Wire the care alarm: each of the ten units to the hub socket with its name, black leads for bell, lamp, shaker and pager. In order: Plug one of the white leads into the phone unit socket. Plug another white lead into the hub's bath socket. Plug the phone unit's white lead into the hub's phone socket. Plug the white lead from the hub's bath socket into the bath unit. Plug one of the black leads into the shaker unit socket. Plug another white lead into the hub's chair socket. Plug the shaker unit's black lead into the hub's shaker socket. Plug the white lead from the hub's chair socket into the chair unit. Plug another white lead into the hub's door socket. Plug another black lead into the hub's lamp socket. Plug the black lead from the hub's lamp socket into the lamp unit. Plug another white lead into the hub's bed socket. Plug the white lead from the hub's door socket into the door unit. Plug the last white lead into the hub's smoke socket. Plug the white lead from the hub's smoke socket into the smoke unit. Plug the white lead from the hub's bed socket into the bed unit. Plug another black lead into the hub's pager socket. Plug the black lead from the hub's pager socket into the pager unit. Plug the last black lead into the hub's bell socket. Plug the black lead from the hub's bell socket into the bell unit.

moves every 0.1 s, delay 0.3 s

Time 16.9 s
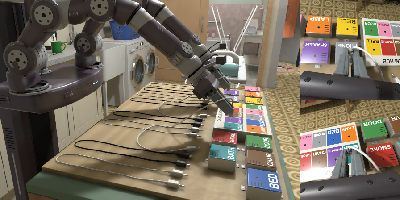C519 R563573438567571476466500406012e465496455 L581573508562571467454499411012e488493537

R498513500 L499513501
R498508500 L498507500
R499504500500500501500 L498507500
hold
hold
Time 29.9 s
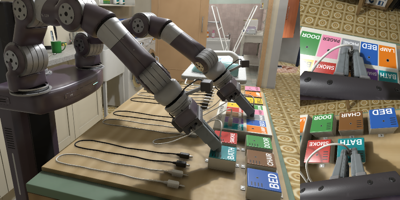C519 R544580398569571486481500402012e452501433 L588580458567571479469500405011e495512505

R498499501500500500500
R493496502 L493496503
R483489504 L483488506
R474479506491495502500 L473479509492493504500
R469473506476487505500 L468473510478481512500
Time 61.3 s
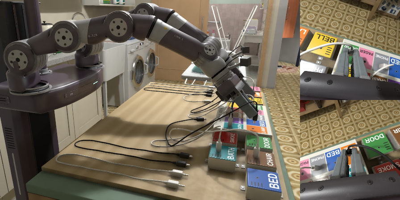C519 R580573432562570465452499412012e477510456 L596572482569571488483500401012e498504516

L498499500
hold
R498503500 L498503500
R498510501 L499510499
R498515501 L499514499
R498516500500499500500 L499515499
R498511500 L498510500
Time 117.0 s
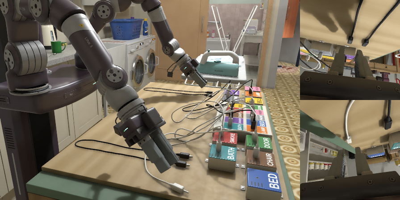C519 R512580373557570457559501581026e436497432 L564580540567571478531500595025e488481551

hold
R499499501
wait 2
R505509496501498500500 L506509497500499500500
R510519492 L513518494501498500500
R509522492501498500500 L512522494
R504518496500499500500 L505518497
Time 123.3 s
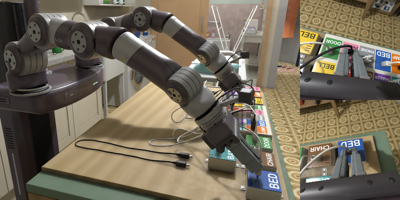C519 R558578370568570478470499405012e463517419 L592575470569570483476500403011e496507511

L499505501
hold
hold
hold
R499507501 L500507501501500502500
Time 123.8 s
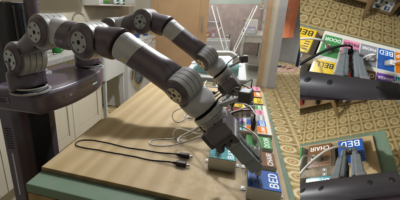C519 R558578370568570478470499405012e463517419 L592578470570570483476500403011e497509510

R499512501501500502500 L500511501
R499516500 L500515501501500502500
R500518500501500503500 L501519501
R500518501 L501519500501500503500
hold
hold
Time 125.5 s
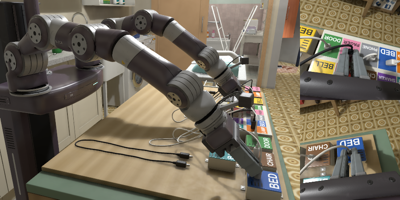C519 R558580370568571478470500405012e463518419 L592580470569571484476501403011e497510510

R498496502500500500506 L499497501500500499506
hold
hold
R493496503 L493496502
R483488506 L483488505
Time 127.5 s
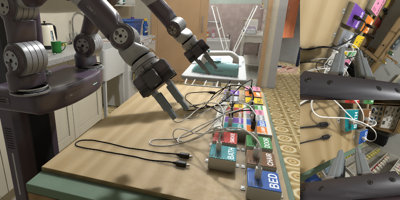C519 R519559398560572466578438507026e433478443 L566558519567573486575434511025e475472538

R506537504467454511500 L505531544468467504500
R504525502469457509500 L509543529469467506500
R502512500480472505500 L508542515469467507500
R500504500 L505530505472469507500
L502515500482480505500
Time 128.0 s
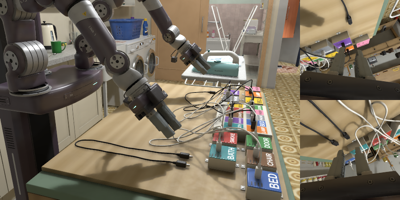C519 R518578406566571477543489590026e435489441 L568569547572569488546467583025e485477552

hold
L499499499499499500500
hold
hold
hold
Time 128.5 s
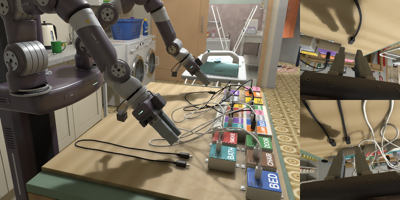C519 R519580406568571480528500596026e436490441 L570580549570571490514500599025e490483552

R499500499 L500499499
L500498498
hold
R499499499
hold
hold
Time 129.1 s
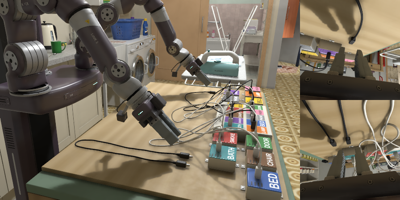C519 R519580406568571480528500596026e436490440 L571580548570571490514500599025e490483551

R508509498499503500500 L503503502500508500500
R515518495499506499500 L507507504501515500500
R512521497 L509512502500512500500
R505518499500502500500 L509514499
R500514500 L506515498
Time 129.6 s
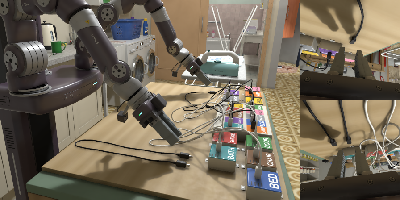C519 R520581405568571479529501596026e437492440 L571580549570571487518500598025e491483553

R498509499 L502515498
R498504500 L500513499
R499501500 L500509500
L499505500
hold
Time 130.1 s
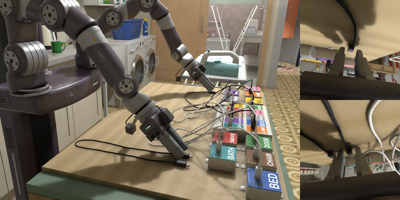C519 R523590404567571476533501594026e439502441 L575588549568571480528500596025e497491555

hold
hold
hold
R499501500500500500474 L499502500501500501474
hold
hold
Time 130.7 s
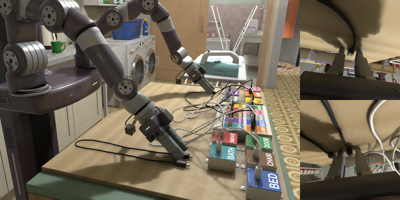C519 R523590404567570476533501594026e439503441 L576590549568570480528499596025e498493555

hold
hold
hold
R490492503 L489493504
R481482506498499501500 L480483507502500500500
R480466506489493505500 L481470507512507495500
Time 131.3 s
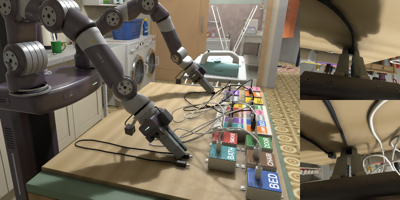C519 R523590404567570476533500594012e439503441 L575590549568571480529499596011e498492555

R485456506479487511500 L488462505524515490500e479473493
R496449512474483515500 L495457503531519489500e477473490
R507450521474480516500e496482510 L501455503533520490500e477473490
R519460532475477516500 L512457501534521492500
R528470542475473516500 L523461498535522494500
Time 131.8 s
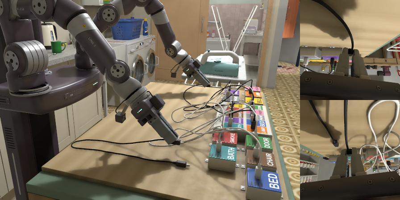C519 R516576407563572470520522595012e429491448 L569578551572568486540475588011e488480554

R534480546475470516500 L533471496536524496500
R538487548476467516500 L540480494537526497500
R539491548476463515500 L544489493537527498500
R539493548476460514500 L545494492536527500500
R539494548475458512500 L544498492536528501500
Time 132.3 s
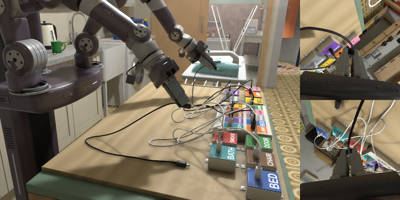C519 R529560426556574464466561572012e437486456 L580559550576565497561429534012e485477549

R539496549474456511500 L545500492537529501500
R540497549474455510500 L545505493537529502500
R540498549474454509500 L543511494536528503500
R540498549473455506500 L534522495536527504500
R540498548472455504500 L524531497536527505500
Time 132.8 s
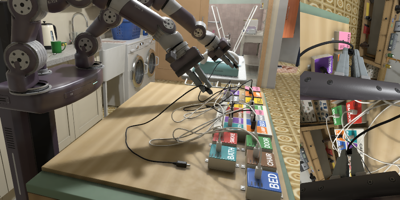C519 R549557449560575472423564506012e450487462 L601558546575566502562431462012e496488546

R540499548472456503500 L511531499535526506500
R538501545471457502500 L503524501533524507500
R529505535471458501500 L499512501521515505500
R519507522473462499500e515518506 Le502511498
R508504510483476498500
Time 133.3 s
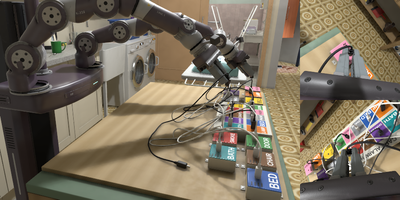C519 R573558477567573487452529417012e469499473 L617571544570571510527487405012e509515542

hold
R499498498
R499499498500500500500
L498499500
hold
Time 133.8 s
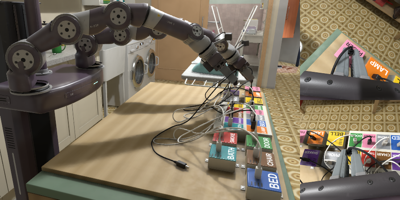C519 R580560486571570495493499400012e472503475 L617573544569571513519499402012e510517541

hold
hold
L497498499
R497498498 L496498499
hold
hold
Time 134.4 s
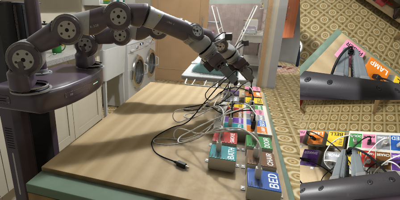C519 R580560486571571495493499400012e473503475 L617573544569571513519499402012e510517541

hold
hold
R499499492501499500500 L498507499501501499500
R500501486 L497514499
R500510489 L497516498
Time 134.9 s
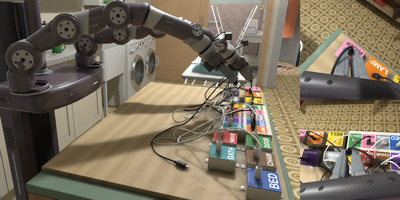C519 R580560485571571495493499400012e472503474 L617573544569571513519499402012e509516541

R499521495 L498513499
R499529499 L498508500
R499530500 L497506500
R499527500
R499519500
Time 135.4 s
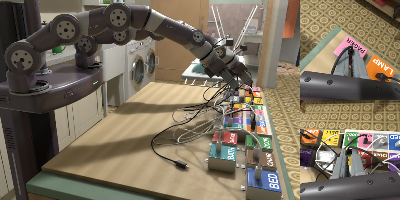C519 R580568482571571496494500400012e474506472 L617578544570570513518500402012e510518541

R498511504
R497504509
R497500509 L497504499500500501500
R497498506
R498499503
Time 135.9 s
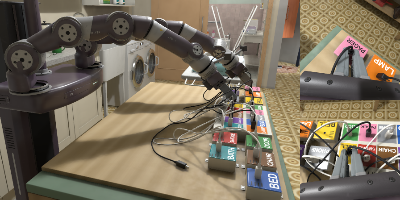C519 R580577484571571496494500400012e475511474 L617579544570570513518500402012e510518541

R499501501
R499506500
R499509499
hold
R499505499
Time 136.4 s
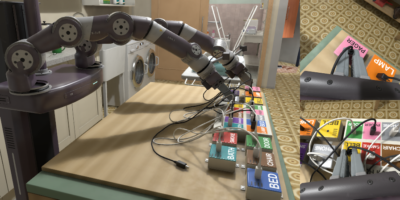C519 R579578486571571496494500400012e475511475 L617579544570570513518500402012e510518541

hold
hold
R499507499500500502500 L498507499500500502500
R500511499 L499511499500500503500
R500515499500500503500 L499516499
R501518499 L499520499499500503500
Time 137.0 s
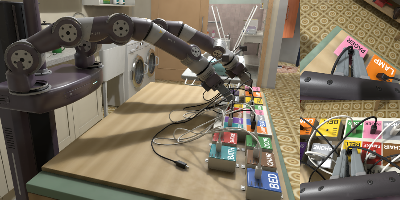C519 R579579486571570496494500400012e475513475 L617579544571570514518500402012e510519541

R501516499 L499520500
hold
hold
hold
hold
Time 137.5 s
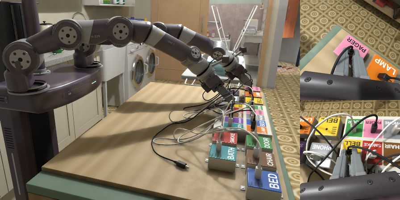C519 R579580486571570496494500400012e476515475 L617580544571569513518500402011e511523541

R500509499500500502500 L498508499500500503500
R499502499500500501500 L497501499500500502500
R499499499 L497498499
R499497499500500500500 L497497499
L497496499
hold
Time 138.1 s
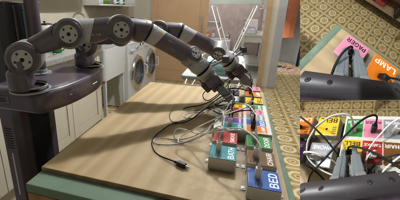C519 R580580486570571496494500400012e475513475 L617580544570570513519500402011e510520541

hold
R499497499500500499510 L497496499500500499510
R499497499500500499506 L497496499500500499506
L497497499500500500500
hold
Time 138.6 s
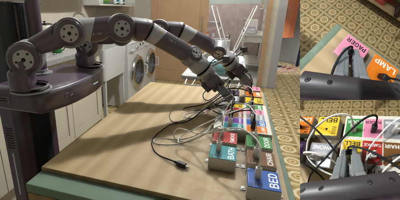C519 R580580486570571496494500400012e475513475 L617580544569571513519500402011e510519541

R492496500 L493496499
R482488500 L483488497
R471477500500502501500 L471477493496496500500
R464470498500506502500 L463469490488490500500
R459466492500509503508 L460468484482485501508
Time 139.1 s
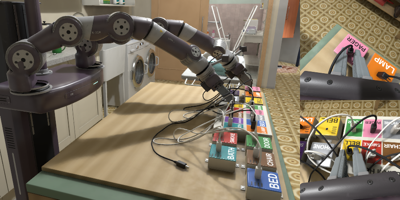C519 R578579486571571496494500400018e475511475 L615579544570571513519500402017e509517541

R456466483500510504500 L457470474480482502500
R456469470500510504500 L456476463480482502500
R459476457501511504500 L457482455481483502500
R462482449501512504500 L460487451481483502500
R466487445501512504500 L462491449481484502500
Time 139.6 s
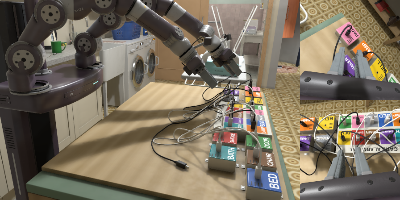C519 R559563482567573488482500402026e461491474 L596564535567574510539476411025e498493538

R468491443500513503500 L463494447481484502500
R470492441500513502500 L464495445481485502500
R470493440500514502500 L465496445482486502500
R471494440500514501500 L465497445482487502500
R472495440499514501500 L466498444482487502500
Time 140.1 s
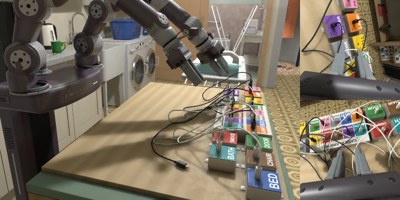C519 R541555455560576476462501407026e447477464 L576559509564577503562451439025e484481529

R473495440499514500500 L466499444481488502500
R474495439499515500500 L467499443481488502500
R473496439499515500500 L467499443481489503500
R474496439498515499500 L467499443482489503500
R474496439498514499500 L467500444482489504500
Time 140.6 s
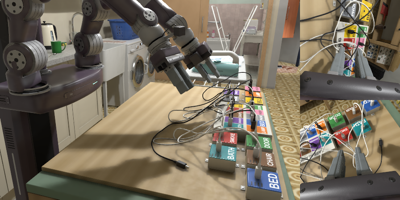C519 R526552424552577463441501419026e438471455 L559558481562578493574438473025e474479520

R474496439498514499500 L467501443481489504500
R474496440498514499500 L468502443481489504500
R475496440498513499500 L468502443481489505500
R475496440497512499500 L468503444481489506500
R475496440497512499500e500505488 L469503444481489506500e492513475
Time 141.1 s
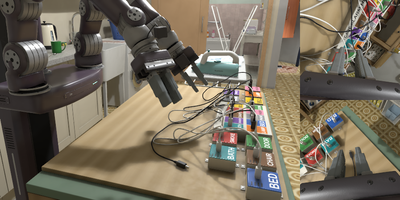C519 R513551393543575450423501436026e434471446 L542558451561577480579440509025e466482510

R475497440497512499500 L469505444481489507500
R475496439498511499500 L470508444481488508500
R475497440498510500500 L471513444481488508500
R478496447497510500500 L476521448481487509500
R482496460497510499500 L483533455481487510500
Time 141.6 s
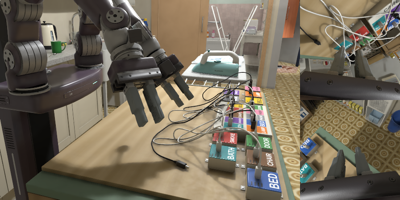C519 R499550358532573439411501455026e434474433 L525561419558574467579460547025e460492494

R489496476497507499500 L491537467481487510500
R495497490498504500500 L498533481481487510500
R498498499 L501521493485490508500
L501510499492495505500
hold
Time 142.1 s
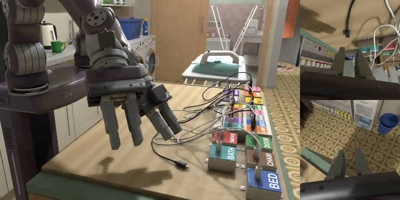C519 R491549340524570433406500467026e435477425 L518576398555571457568492573025e459511483

hold
hold
hold
L500499502
R500499503 L501499503
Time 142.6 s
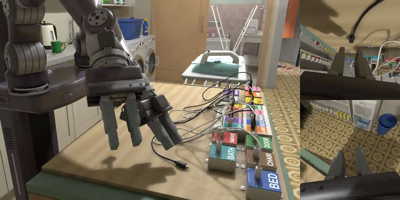C519 R491549340523570433406500467026e435477425 L518579397554571454565500576025e460513483

R501499504 L501499504
hold
L500499502
hold
hold
L504509496500498499500
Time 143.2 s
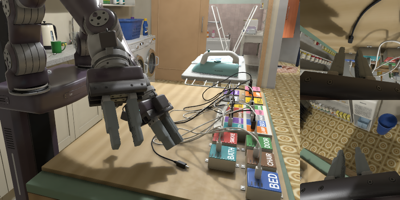C519 R492549341523570433406500467026e435477425 L519579398554571454565500576025e460513483

L508519491500497499500
L507522492
L503518497500499500500
L500513500
L499509502
L499504501
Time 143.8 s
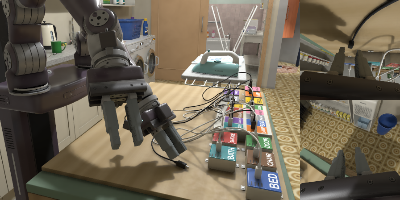C519 R492549341523570433406500467026e435477425 L521586395555571456563499578025e461521480

hold
hold
L500500502500500500474
hold
L500500502
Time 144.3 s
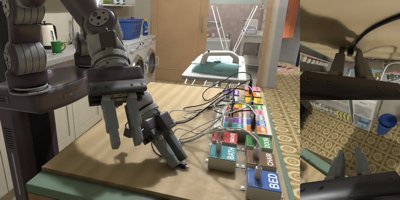C519 R492549341523570433406500467026e435477425 L521590395556571456562500578025e462525479

hold
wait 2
L491491508
L484481514499499501500
L484465514493491507500
L490456514488482513500
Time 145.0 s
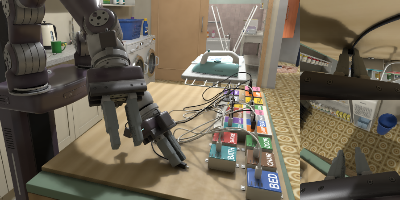C519 R492549341523570433406500467026e435477425 L521590395555571456562500578011e462525479

L501451520485477517500
L512452529484475518500
L523461538484475517500
L531472544484474516500
L536481548484473516500
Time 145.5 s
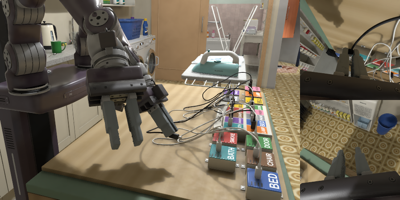C519 R492549341523570433406500467026e435477425 L517571403553573457539524589011e458508486

L539486549484472516500
L540490549484472515500
L540492548484471514500
L540494548484470513500
L540496549484470513500
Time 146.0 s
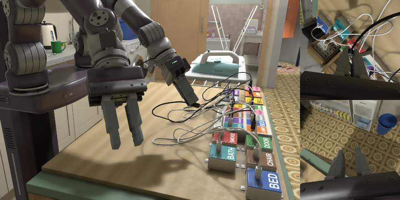C519 R492549341523570433406500467026e435477425 L537559429551576460480556580011e466493503

L541497549483470512500
L541497548482470512500
L541498548482470511500
L541499548482470510500
L541499547482470509500
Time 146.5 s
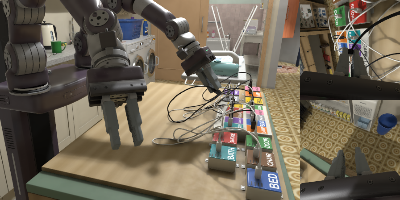C519 R492549341523570433406500467026e435477425 L556558451553577464435564542011e473491512

L541500547481471509500
L540501547481472508500
L540503548481472508500
L541504547480473508500
L540508546479474508500
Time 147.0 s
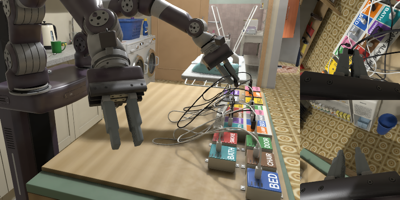C519 R492549341523570433406500467026e435477425 L578558475556576467417553480011e484494521

L537517543479474507500
L532525537479475507500
L520528523479476507500
L508525510480478507500
L501514502488486504500
